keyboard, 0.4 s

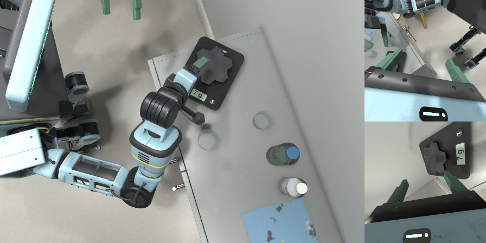R 32 786 271, 44 64 63, -37 77 -52, 90. L -179 738 437, -4 63 -78, -81 44 39, 110. Camera 942, -1 99 17, 100 1 0

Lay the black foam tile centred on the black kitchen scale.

esc
